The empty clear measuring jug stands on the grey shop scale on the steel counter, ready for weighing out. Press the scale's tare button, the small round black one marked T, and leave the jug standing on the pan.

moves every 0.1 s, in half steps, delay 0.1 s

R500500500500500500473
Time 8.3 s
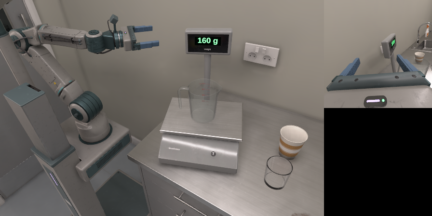C538 R483598484597507523522516404110e342595498

R505504485500500502500
R510510463503498505460
R519518435506498511472
R526526414509498514468e554450464
R530534403509498514500e569444460
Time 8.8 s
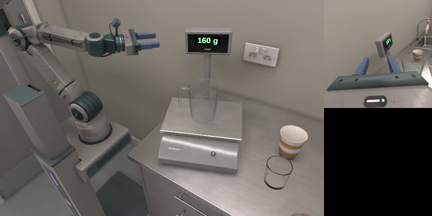C538 R485600475596512524522520404042e346590494

R532542401508498517473e576444455
R530546401508498517500e581448450
R530550403508498517500e585454449
R531554407508498517500e591458446
R530560410508498517500e592464443
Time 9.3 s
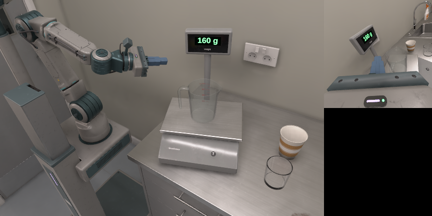C538 R493612450593524528520530407000e366577482

R530564412508500517500e594470441
R531566416508500517500
R530568420508500517500
R528572420508500517500
R528576422506502517500
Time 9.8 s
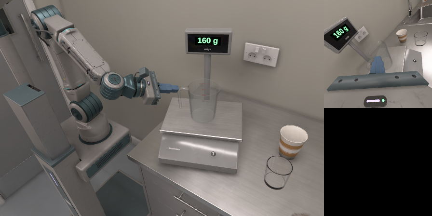C538 R501629428588536531516539409000e390569466

R529580424506502517500
R527582429506502517500
R528582431506502519500
R529584434506502519500
R527588435506502517500
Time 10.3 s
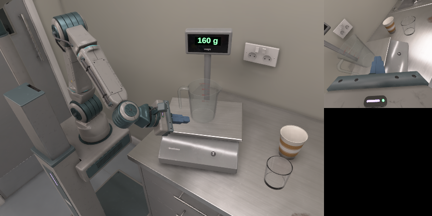C538 R508650409581548533508546412000e415572449

R524584440503502516500
R522576448503502516500e558536445
R518560461503502512500
R512542471502502508500
R507524484
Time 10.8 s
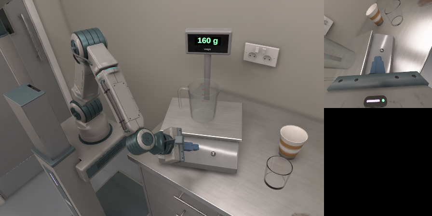C538 R514670395575557534501550414000e432581434

R501510496500502502500
R500500500
hold
hold
hold
R523504501
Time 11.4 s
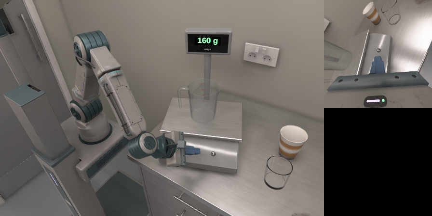C538 R515672394575558533499550414000e434583432

R548510504
R565518508
R564522511
R550528514
R536532517
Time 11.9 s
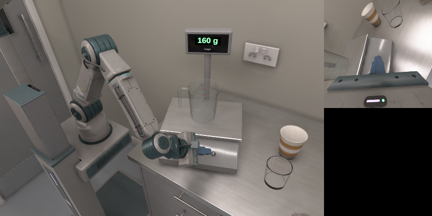C538 R526675395575558533500550414000e441586431

R520528516
R507520513
R502516510
R501512506
hold
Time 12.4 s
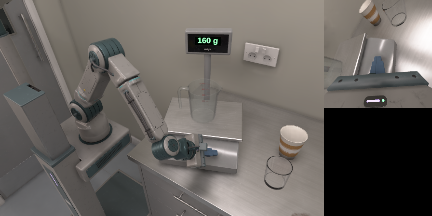C538 R531681399575558533499550414000e445589430

hold
R497494495
R493478487
R487460476
R480450472500500500533
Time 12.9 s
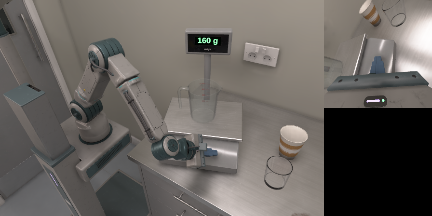C538 R531680398575558533499550414000e444589430

R472444467
R466438464500500500540
R459436464500500500538
R458438466500498500540
R460444468500498500539
